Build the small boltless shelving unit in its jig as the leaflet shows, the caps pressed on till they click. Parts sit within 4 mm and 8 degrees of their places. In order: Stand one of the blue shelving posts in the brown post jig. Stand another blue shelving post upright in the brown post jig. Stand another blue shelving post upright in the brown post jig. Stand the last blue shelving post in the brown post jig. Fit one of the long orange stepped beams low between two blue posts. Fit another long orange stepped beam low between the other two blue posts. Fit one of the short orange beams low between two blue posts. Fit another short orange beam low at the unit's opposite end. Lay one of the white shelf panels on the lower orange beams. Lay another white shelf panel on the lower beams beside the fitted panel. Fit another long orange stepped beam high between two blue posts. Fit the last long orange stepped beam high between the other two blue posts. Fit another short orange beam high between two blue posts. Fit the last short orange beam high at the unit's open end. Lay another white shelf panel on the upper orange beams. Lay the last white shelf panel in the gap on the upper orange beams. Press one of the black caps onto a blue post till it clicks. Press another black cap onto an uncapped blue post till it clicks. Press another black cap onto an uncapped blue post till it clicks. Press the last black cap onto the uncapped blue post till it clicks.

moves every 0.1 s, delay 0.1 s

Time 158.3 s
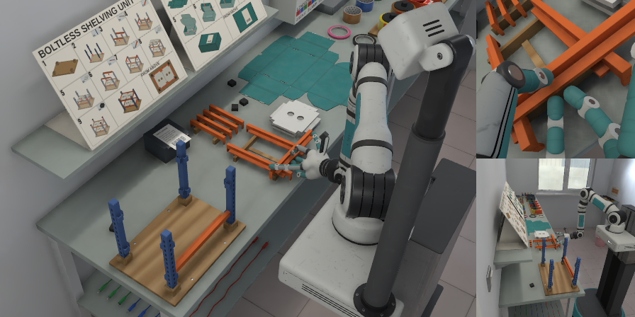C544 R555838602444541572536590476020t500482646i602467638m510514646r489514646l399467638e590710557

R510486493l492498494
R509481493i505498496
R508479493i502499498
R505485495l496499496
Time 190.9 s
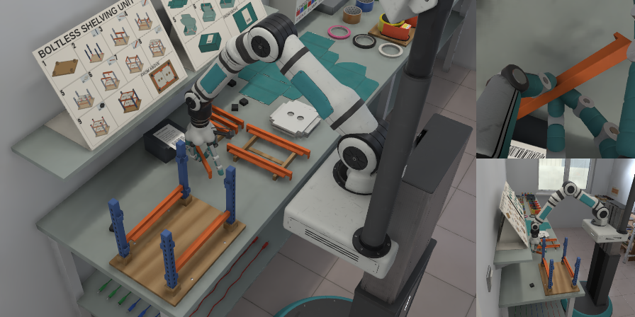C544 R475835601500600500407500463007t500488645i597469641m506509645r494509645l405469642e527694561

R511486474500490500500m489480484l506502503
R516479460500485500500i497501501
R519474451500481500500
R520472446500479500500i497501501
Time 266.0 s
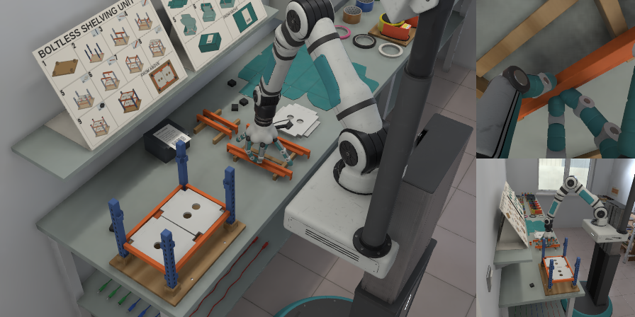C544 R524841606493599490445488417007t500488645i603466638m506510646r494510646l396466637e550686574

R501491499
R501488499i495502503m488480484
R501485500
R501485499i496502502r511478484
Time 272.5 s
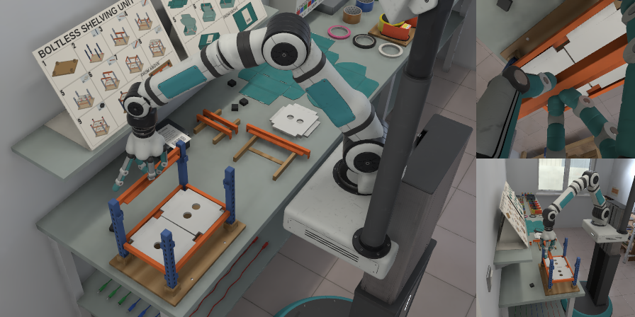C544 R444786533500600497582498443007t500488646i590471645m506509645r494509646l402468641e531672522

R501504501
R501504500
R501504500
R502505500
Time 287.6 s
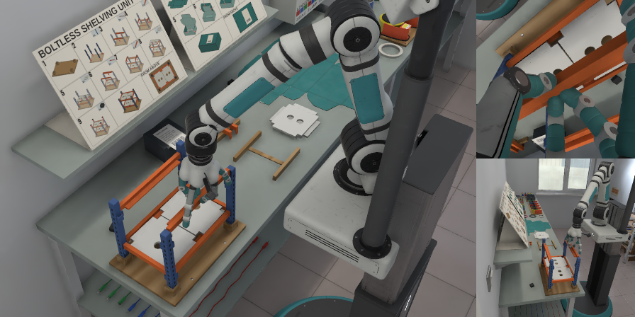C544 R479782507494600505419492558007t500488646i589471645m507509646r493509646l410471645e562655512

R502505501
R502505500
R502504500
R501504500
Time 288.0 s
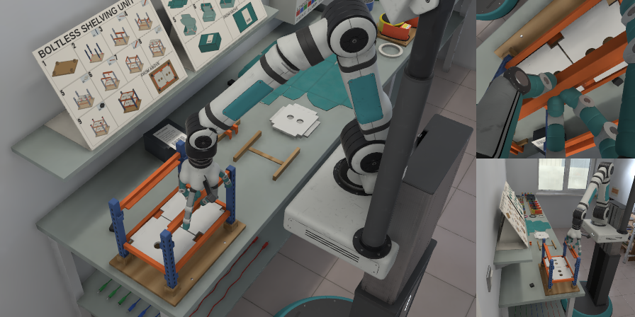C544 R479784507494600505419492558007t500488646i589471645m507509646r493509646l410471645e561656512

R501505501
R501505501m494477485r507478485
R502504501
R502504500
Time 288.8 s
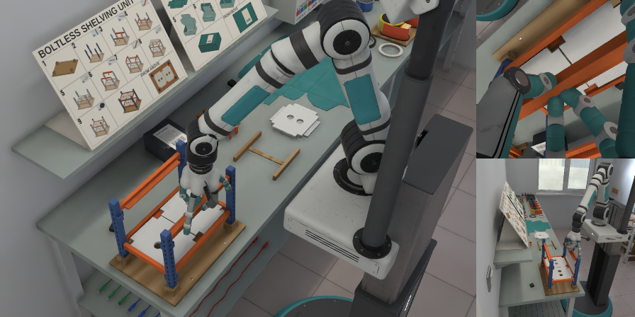C544 R479789507494600505419492558008t500488646i589471645m507509646r493509646l410471645e557657511

R501504501
R501504500
hold
hold
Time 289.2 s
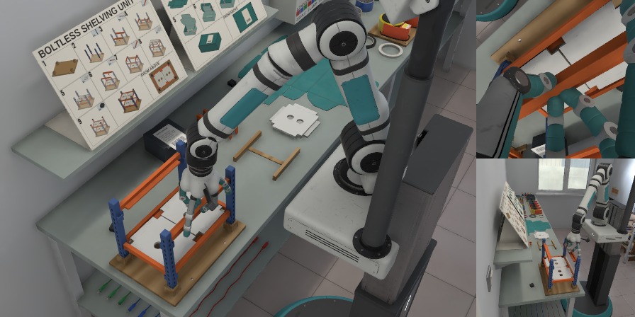C544 R479791507494600505419492558008t500488646i589471645m507509646r493509646l410471645e556657511

hold
R501499500
hold
Rr506477485
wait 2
Rt500515490m496489493r504489493
Rt500501500m500499500r501500500
Rt500499500m500501500r500501500
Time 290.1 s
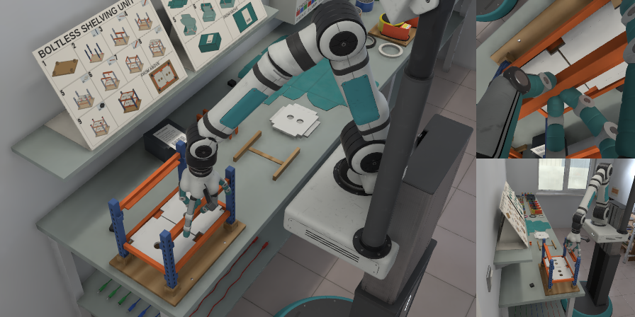C544 R479791507494600505419492558008t500487646i589471645m507509646r493510646l410471645e556657511

Rm501501500r499501500
R501500501t500500499
Rt500500499m501500499r499500499
Rt500496500i502499499m504504500r497503500l498500499
Rt500494499i512496493m505505500r495505500l488496493
Rt500495500i513496492m504505501l487496492
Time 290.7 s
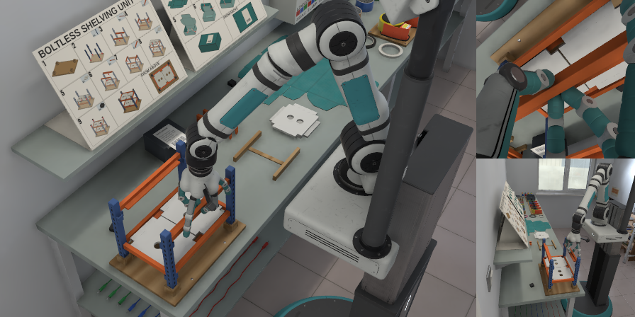C544 R479791507494600505419492558018t500482646i592470644m510513646r490513646l408470644e556657511

Rt500498500i513496492m502503501r498503501l487496492
Ri512496491l488496491
R502497501i510496492l490497492
R502494501i508497493l492497494
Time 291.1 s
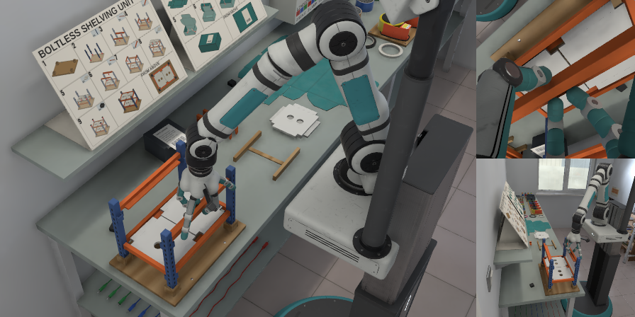C544 R479791507494600505419492558024t500480646i607465634m512516646r488516647l392465633e556657511

R502489500
R505486509499504501500i503499497m499500500r501499500l498499498
R511485526498511502500t500504498i500500501m497497498r503496498l501500501
R514486544496517504500t500501500i501500499m499499500r501499500l499500499
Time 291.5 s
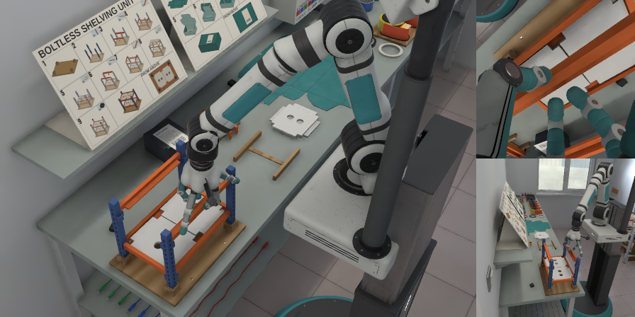C544 R481786512493600504424492564022t500481646i612464629m511516646r489515646l389464631e562655513

R513488556495521505500t500503499i500500501m499498499r502498499l499500499
R510492563495521505500t500506497i496501504m497495497r503495497l501500501
R508496565495520506500t500500501i501500499m500500501r499501501l498499498
R509501565495519506500t500501500i499500500m499499500r501499500l498499498
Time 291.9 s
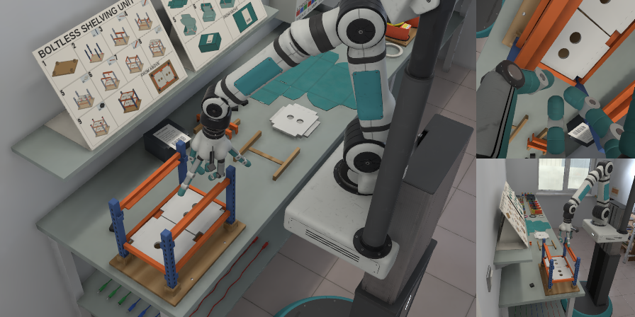C544 R485782537485599498447493584014t500485644i611464631m509512644r491512645l390464632e569654518

R513505564495518506500t500503499i498501501m498498499r502497499l501500501
R515509562496516506500t500498501i502499498m501502501r499502501l499500498
R517511559496515506500i502499498
R516513555496515505500l497499497
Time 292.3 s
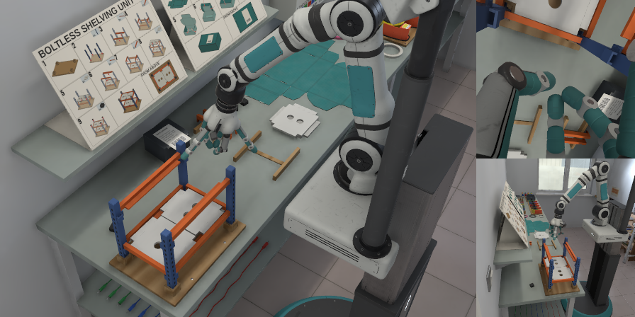C544 R489785561477597496467496594015t500485645i607465634m509513645r491512645l390464632e568655524

R514514552496514504500t500498501i504499496m501501501
R510518549497514502500i504499497
R507522548498514501500
R505525548498514500500
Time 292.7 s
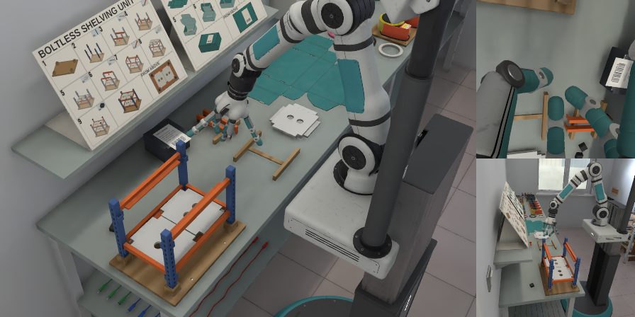C544 R494793585471596495490502600021t500482647i610464632m511515647r489515647l389464631e561659539

R504528550498515499500i503499497
R502531552498516499500
R502532554498517499500
R502533555498517499500
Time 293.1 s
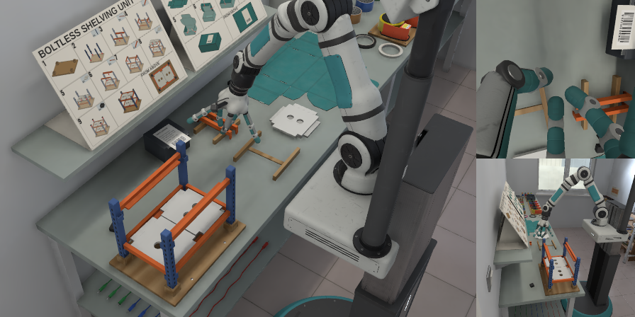C544 R494807608472596498514506599021t500482647i612464630m511515647r489515647l389464631e553670556

R501533555498517500500
R501533555498517500500
R501533555499517500500
R501533555499517499500
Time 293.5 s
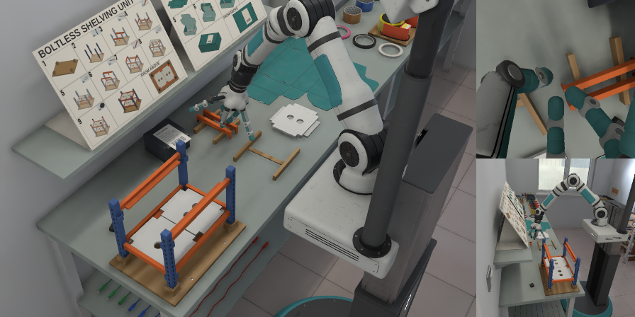C544 R495821632472596501538510592021t500482647i612463629m511515647r489515647l389464631e549686573

R500532555498517500500
R500529549499515500500
R500523538499512500500
R500513523500508500500
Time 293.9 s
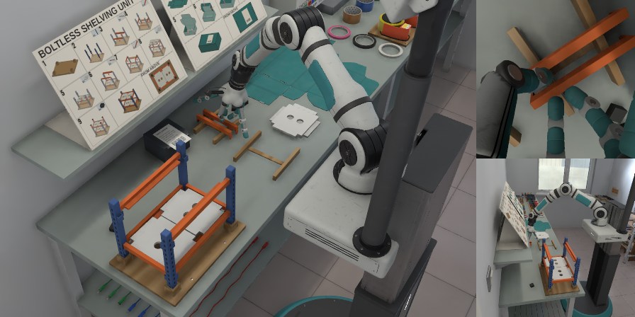C544 R495833651474596504556512582021t500482647i612463629m511515647r489515647l389464631e547701583

R500504509
hold
hold
R500499499
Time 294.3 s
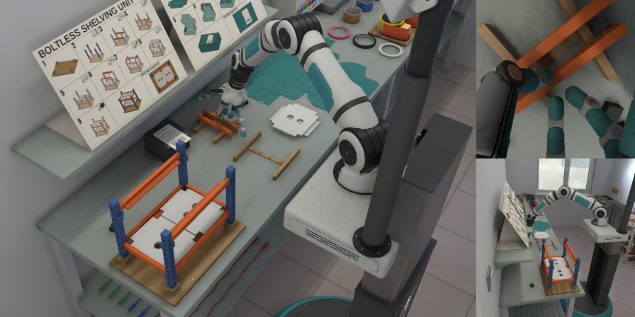C544 R495836656474596505560512579021t500482647i612463629m511515647r489515647l389464631e547707586

hold
hold
R500499498
hold
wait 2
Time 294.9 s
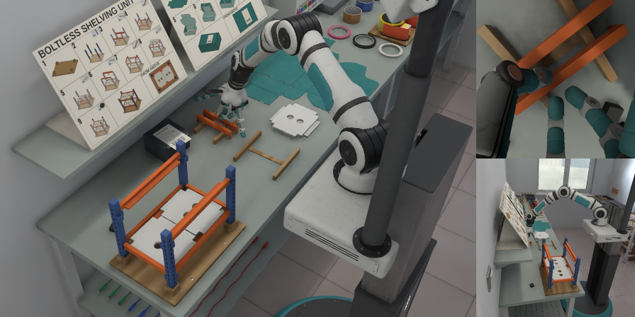C544 R494836655474596505560512579021t500482647i612463629m511515647r489515647l389464631e547707586

R500504499500501501500
R500508499
R501510499
R501508499
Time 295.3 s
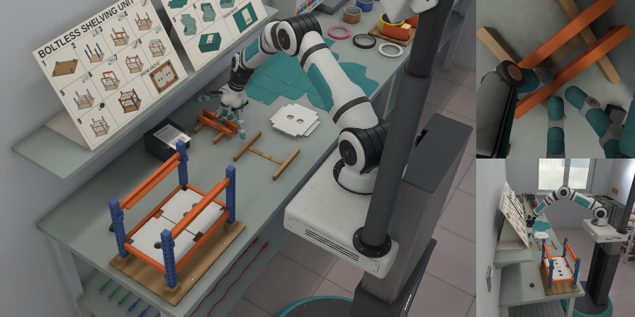C544 R494838655473596505560513579021t500482647i612463629m511515647r489515647l389464631e546708587

R501506499
R500503500
R500501499
R501500499
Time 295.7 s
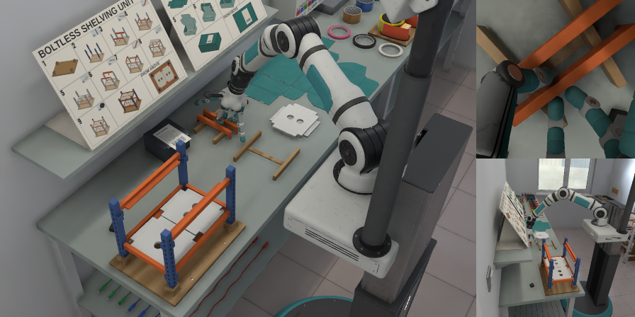C544 R494841655473596505560512579021t500482647i612463629m511515647r489515647l389464631e546710587

Rt500502500m499498500r501498500
Rt500505500m497495500r503496500
Rt500505500
Rt500505500m496495500r503495500
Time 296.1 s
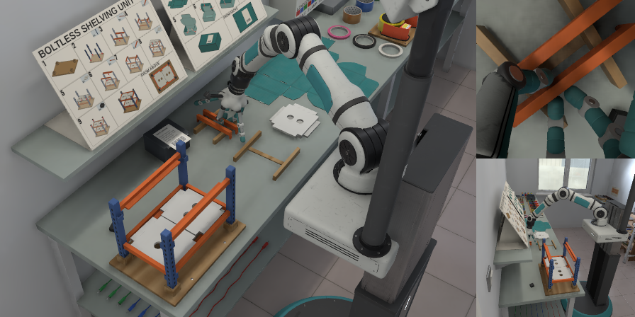C544 R494841655473596505560512579015t500485647i612463629m509513647r491513647l389464631e546710587

Rt500501500r503495500
Rt500506497m496495497r503496497l499500499
Rt500517489i496501504m491487490r508488490l501501501
Rt500527481i494502505m487481483r513482484l504502504
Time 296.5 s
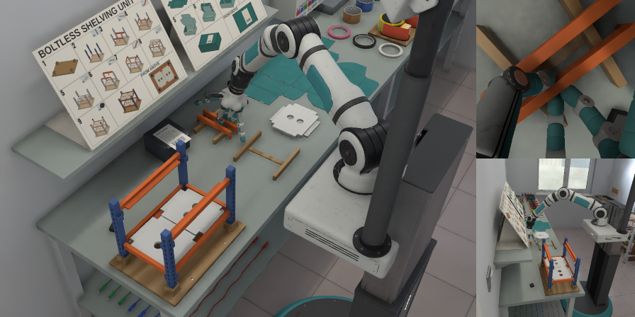C544 R494841655473596505560512579010t500486647i612463629m507510647r493510647l389464631e546710587

Rt500528478i494502505m486479481r514480482l506502505
Rt500527479i494502505m487479482r514480483l506502505
Rt500527480i494502505m487479483r513480484l506502505
R500497499i494502505l505501504
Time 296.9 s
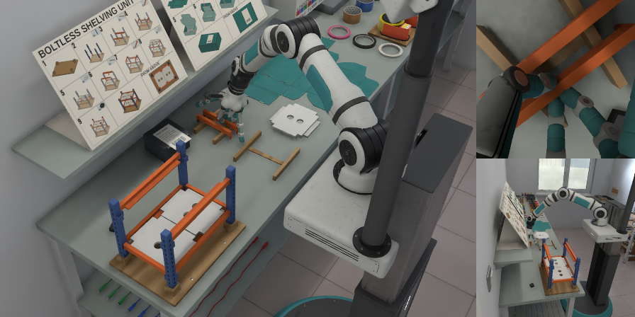C544 R494841655473596505560512579007t500488645i606466635m506510646r494510645l395466637e546710587

R500494499i494502504
R501491499
R501488499
R501485499i495502503m488478483
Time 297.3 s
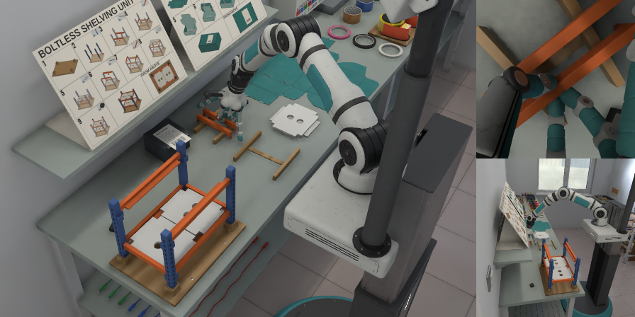C544 R494839655473596505560513579007t500488645i599468640m506510646r494510646l401467640e547708586

R500484499
R500489500i494502503
R501496499
hold
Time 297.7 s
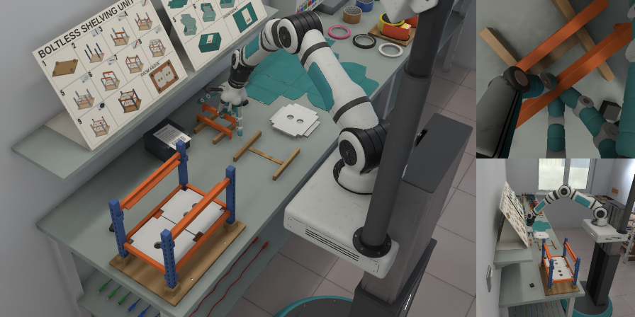C544 R494834655473596505560512579007t500488645i593470643m506510646r494510646l401468641e547705585

Rt500526481i496501502r512479484
R501497498501499500500
R501487492503492499500
R500475484506485498500
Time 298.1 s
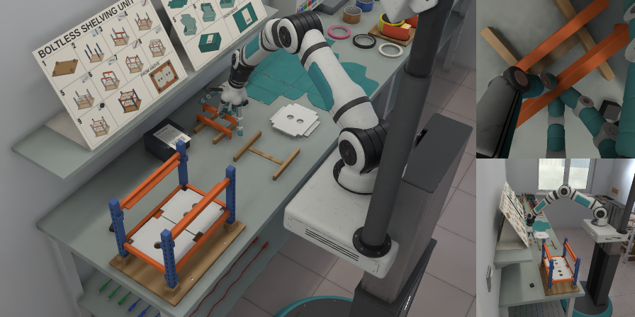C544 R494834655473596506559512580007t500488646i590471645m506510646r494510646l401468641e547703584

R498467473507476496500
R496466464507469494500
R494468460507466493500m489477482
R493470460506466493500
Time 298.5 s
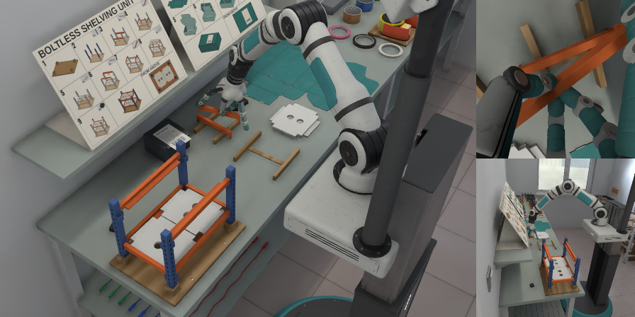C544 R494822645476597506531501595007t500488646i589471645m506510646r494510646l401468641e547692577

R493471460504466492500
R493472460504466492500
R493472460503466492500
R493472460502466493500
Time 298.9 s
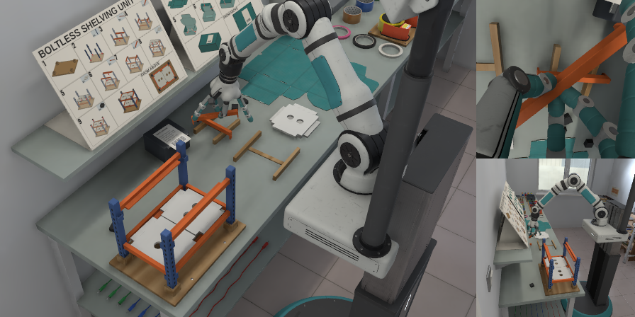C544 R490809626486599504474492596007t500488646i589471645m506510646r494510646l401468641e547677562

R493473460501466493500
R493473460501465493500
R493472460500465494500
R493472460499466494500
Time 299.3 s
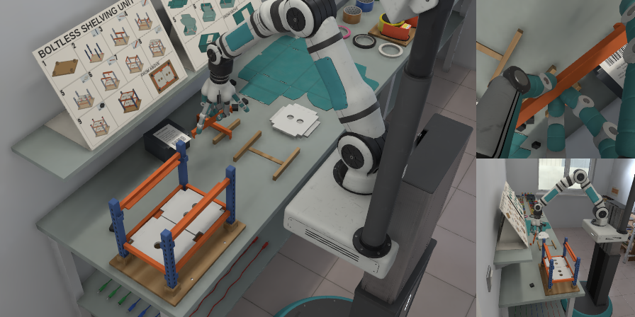C544 R488799611493600502434494575007t500488646i589471645m506510646r494510646l401468641e547671553

R493473460498466494500
R493474460497465494500m489477482r511479484
R493473461497465495500
R493473461496466495500
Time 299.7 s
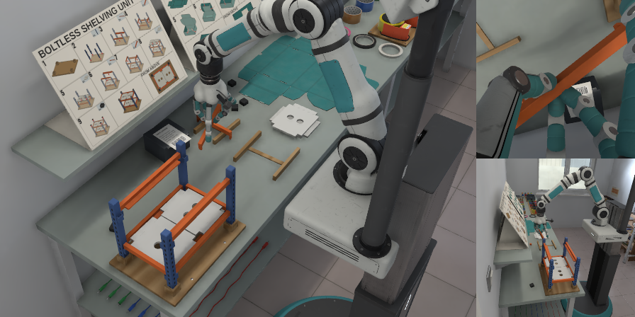C544 R484786591503600499403503525007t500488646i589471645m506509646r494510646l401468641e550664540

R494473461495466495500
R493473461495466495500
R493473461494466496500
R493474461493466496500
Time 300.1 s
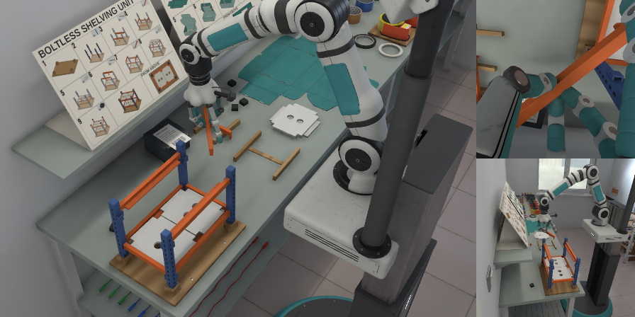C544 R481774574512599497404510475007t500488646i589471645m506509646r494510646l401468641e552661532

R493475461492466496500
R494478462492467496500
R494489467492471496500m490476482r510478484
R495501474492476495500
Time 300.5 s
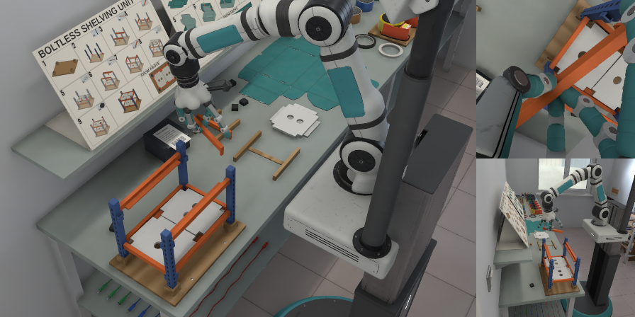C544 R478765557520598494429510431007t500488646i589471645m506509646r494510646l401468641e551660527

R497516485494485496500
R500524494497494498500
R502518499
hold
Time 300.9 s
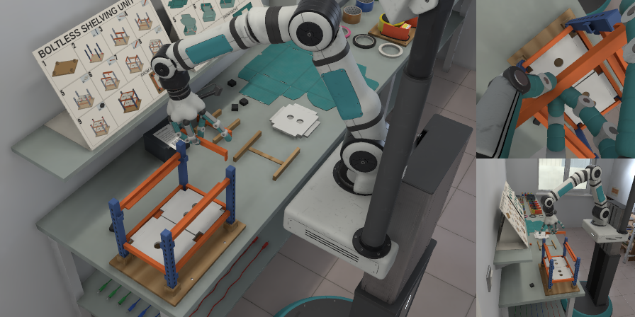C544 R477772551527596492443508418007t500488646i589471645m506509646r494510646l401468641e545663528

R502499500
hold
hold
hold
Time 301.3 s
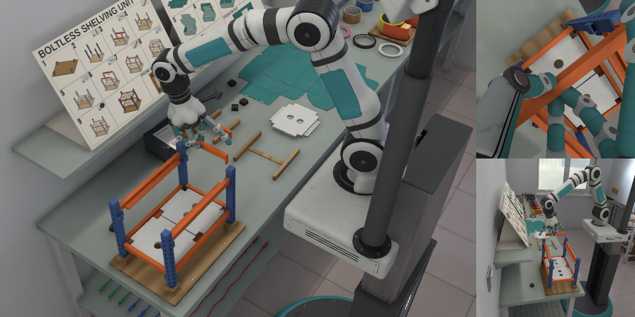C544 R477773551526596491443508418007t500488646i589471645m506509646r494510646l401468641e545663528

R502499501
R503499501
hold
hold
hold
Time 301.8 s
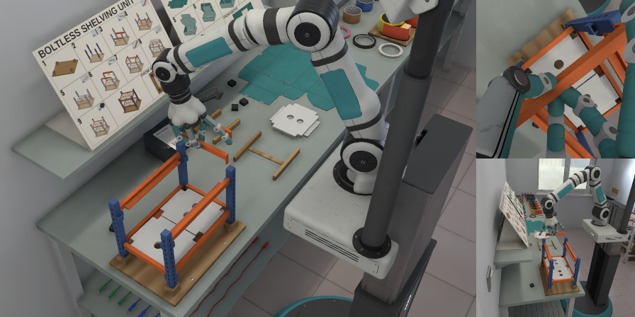C544 R477773551526596491443508418007t500488646i589471645m506509646r494510646l401468641e545663528

hold
R502500501499500501500m491476482r509478484
R502502501
R502504501
R502505500
R502505500
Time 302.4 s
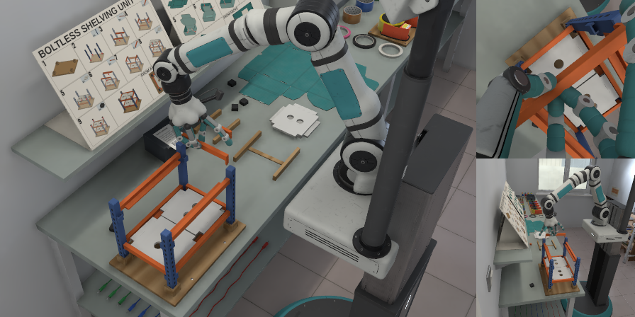C544 R477774552525596491443507418007t500488646i589471645m507509646r494510646l401468641e545663528

R502504500
R502504500
R502505500
R501505500
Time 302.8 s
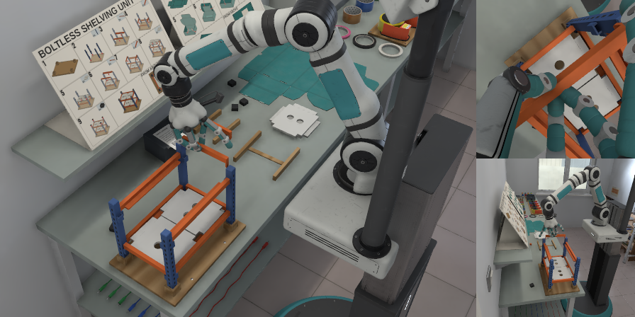C544 R477776552525596491443507418007t500488646i589471645m507509646r494510646l401468641e544664529

R501505501
R501504501
R502504500
R502505500
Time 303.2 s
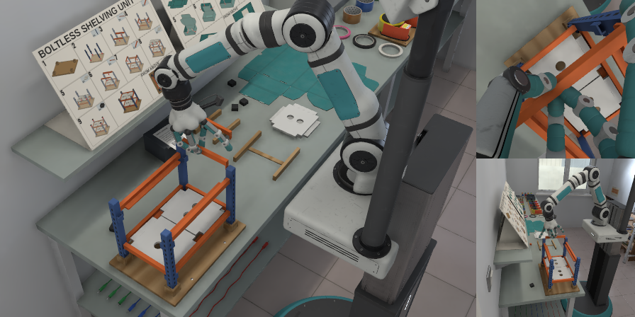C544 R477779552525596491443507418007t500488646i589471645m507509646r494510646l401468641e543665529

R502505500
R501505500
R501505500
R502504500
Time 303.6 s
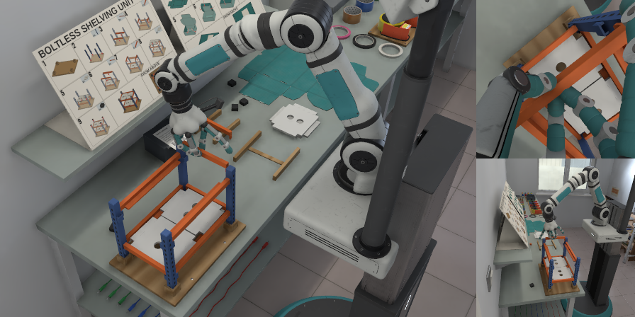C544 R477782552525596491443507418007t500488646i589471645m507509646r494510646l401468641e542665529

R502504501t500527480m492475482r508478485
R502504501
R501505500
R501505500
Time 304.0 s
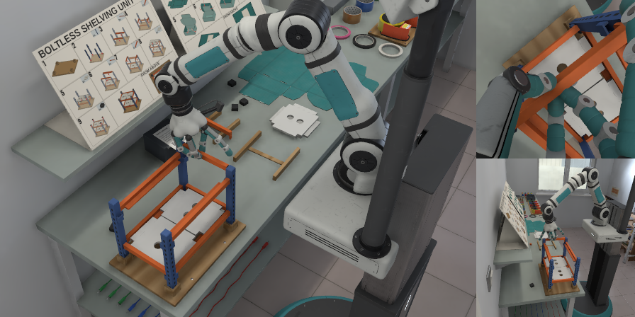C544 R477784552525596491443507418007t500488646i589471645m507509646r494509646l401468641e541666530

R502505500
R502505500
R502505500
R502504500
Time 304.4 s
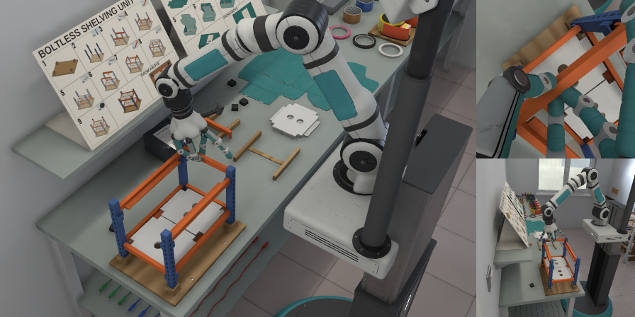C544 R477787552525596491443507418007t500488646i589471645m507509646r494509646l401468641e540667530

R501504501
R501505501
R502505500
R502505500
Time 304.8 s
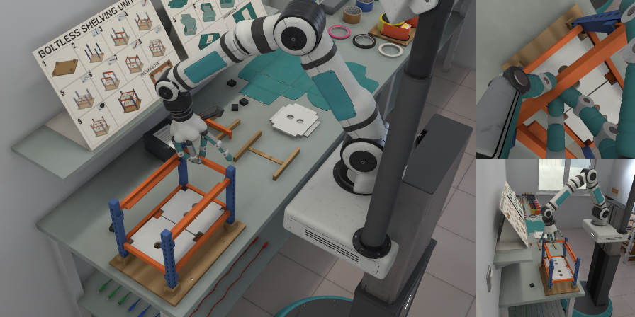C544 R477789552525596491443507418007t500488646i589471645m507509646r493509646l401468641e539668531

R502505500
R502505500
R502504500
hold
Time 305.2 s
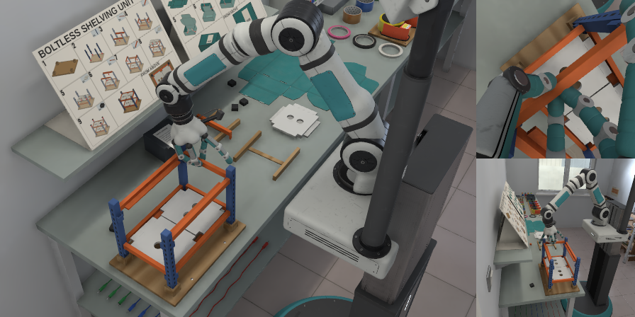C544 R477792552525596491443507418007t500488646i589471645m507509646r494509646l401467641e537668531

hold
R501499500
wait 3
Rt500522485m491480486r508484489l500501500
Rt500509495m498492496r502493496l499500500
Rt500499500m501500500r499500500
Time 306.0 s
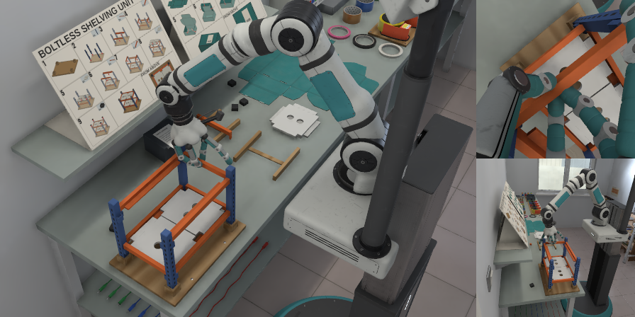C544 R477792551525596491443507418008t500487646i589471645m507509646r494510646l402468641e537668531

Rl499499499
Rm501500500r499500500
Rt500500499m501500499r499500499
Rt500498499m502502499r498502499l501500501
Rt500495499i507498496m504505499r496505499l496499497
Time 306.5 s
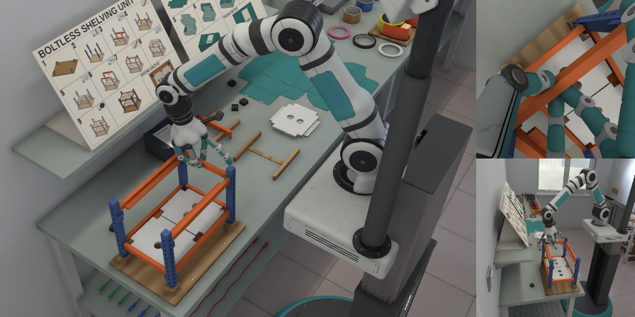C544 R477792551525596491443507418012t500485646i589471645m508511646r492511646l401467640e537668531

Rt500494500i513496492m505506500r495506501l491498494
Rt500496501i513496492m503504501r497504502l494499495
Rt500499501i513496492l489497491
R502498501i510497493
